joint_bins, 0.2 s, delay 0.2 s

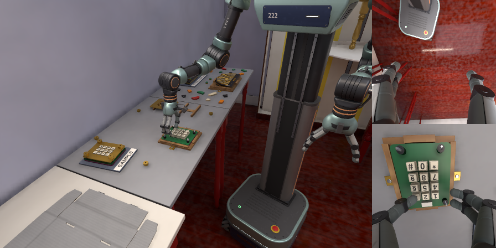R joints 2 18 88 20 -85 -19, 445 -347 55, 8 2 -100, 95 31 8, 62, tips 0 -41 140, 12 37 138, -12 38 139. L joints -28 5 128 4 -100 -75, 264 249 115, 0 0 -100, -21 98 0, 126, tips 0 75 145, 12 -74 147, -12 -74 147. Torso joints 923. Base. Camera 1011 319 621, -60 -60 -53, -68 73 -6

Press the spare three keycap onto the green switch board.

132 124 109 125 141 122 123 128 128 128 128 128 128 128 128 128 130 126 127 126 127 126 255 128 128 128 128 128 128 128 128 128 128 128 128 128
